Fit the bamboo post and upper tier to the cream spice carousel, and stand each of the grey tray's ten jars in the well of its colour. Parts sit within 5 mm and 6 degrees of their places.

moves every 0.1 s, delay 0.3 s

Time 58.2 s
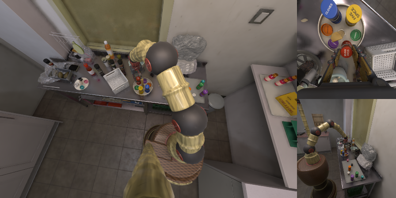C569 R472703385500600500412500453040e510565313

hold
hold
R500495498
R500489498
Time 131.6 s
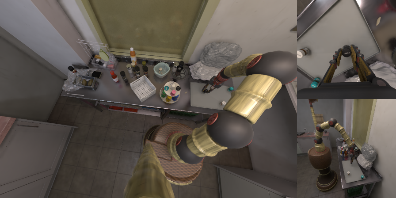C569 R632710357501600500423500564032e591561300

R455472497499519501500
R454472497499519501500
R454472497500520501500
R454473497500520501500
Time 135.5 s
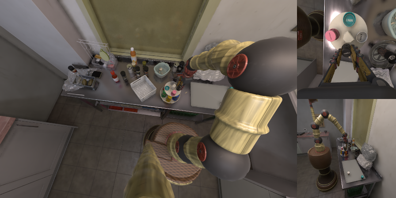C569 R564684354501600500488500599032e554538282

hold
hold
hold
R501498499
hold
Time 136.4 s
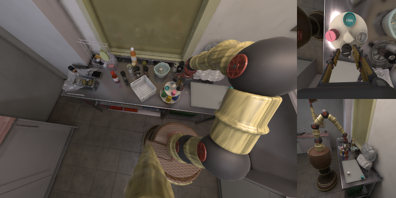C569 R564684354501600500488500599047e554538282

R501485499
R502475498
R508469497
R521471494
R534479491500498501500
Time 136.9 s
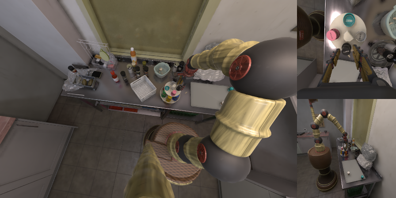C569 R564680354501600500488500599047e554537280

R544492489500497501500
R549502488500496500500
R550510487500494499500
R550513487500493499500
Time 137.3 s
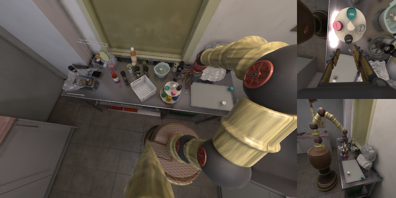C569 R575670352500600501487499599047e556533273

R549515487499492499500
R549516487500491499500
R549517488500491499500
R550517487500491499500
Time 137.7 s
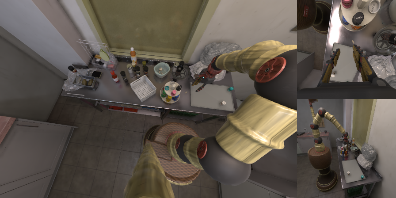C569 R596674347499600500478499598047e563535274

R549517487500491499500
R549516488500492499500
R549516488500492499500
R548517488500491499500
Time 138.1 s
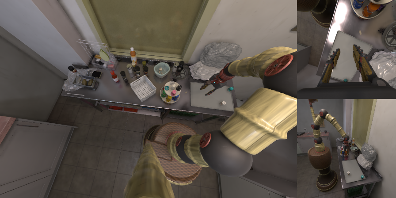C569 R617682342499600500465499594047e573539278

R548518488500491498500
R548518488500492498500
R547518488500492499500
R547518488500493499500
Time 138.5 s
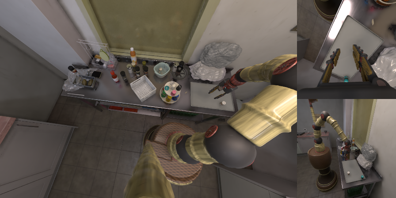C569 R638690337498600500454499589047e586546282

R547519489500495499500
R544519490
R538519491
R529517492500499498500
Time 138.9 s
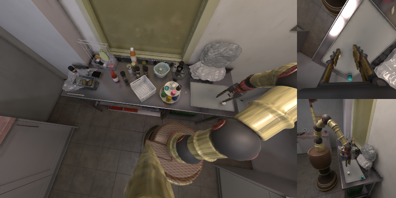C569 R658698332498600500445499583047e599554283

R518513495
R508508498
R502503499
hold
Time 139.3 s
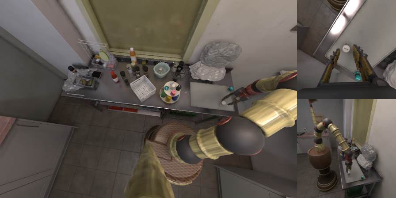C569 R673706328499600500443499582047e611563284

hold
hold
hold
hold
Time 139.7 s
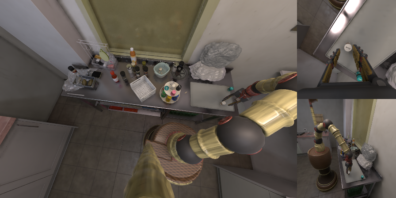C569 R675708328500600500443500582047e613565285

hold
R497498500
hold
R497498500
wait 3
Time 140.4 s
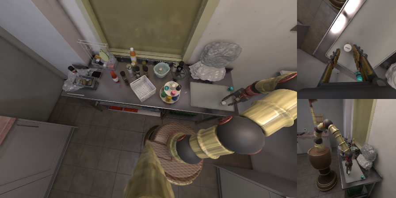C569 R675708328500600500443500582047e613565285

R498503501
R497508502
R496516501
R497520500
R498519500
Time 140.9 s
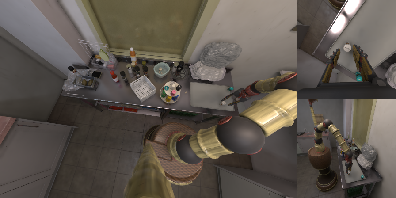C569 R674709329500600500443500582047e613566285

R499512500
R499505499
hold
hold
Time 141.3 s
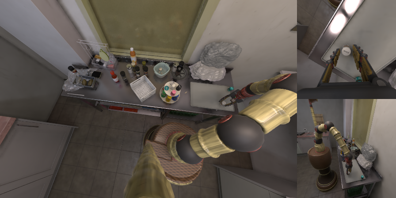C569 R674717329500600500443500582047e615571287

hold
hold
R499498499500500500479
hold
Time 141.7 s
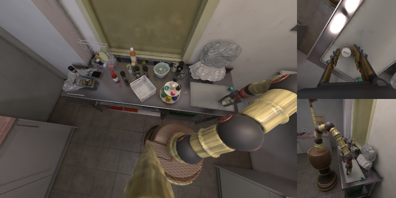C569 R674719329500600500443500582047e616572288

hold
hold
hold
hold
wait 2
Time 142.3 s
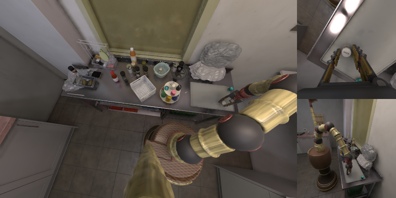C569 R674718329500600500443500582040e616572288

hold
hold
R498496500
R496491501
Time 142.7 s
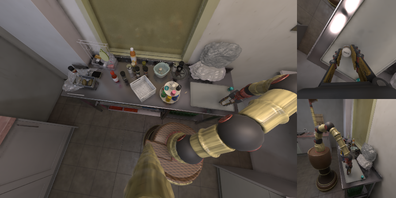C569 R674718329500600500443500582032e616572288

R489485505
R479480510
R469476514
R460475518500499500500
